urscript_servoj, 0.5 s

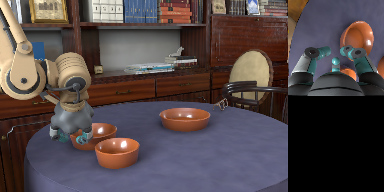R joints -41 38 161 34 87 -9, 281 384 68, -33 46 -82, 68 72 13, 27, tips 0 -25 119, 20 12 118, -20 12 118. Torso joints 21. Camera 671 -238 310, -28 94 -20, 96 28 -3
servoj([-0.7213, 0.6567, 2.8108, 0.5991, 1.5195, -0.1485])
rq_move(203)
set_thumb([0.000, -0.025, 0.119])
set_index([0.020, 0.012, 0.118])
set_middle([-0.020, 0.012, 0.118])
set_torso([0.021])

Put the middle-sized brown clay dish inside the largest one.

servoj([-0.7746, 0.7617, 2.8969, 0.5613, 1.4504, -0.0237])
rq_move(195)
set_thumb([0.000, -0.026, 0.120])
set_index([0.023, 0.013, 0.120])
set_middle([-0.023, 0.013, 0.120])
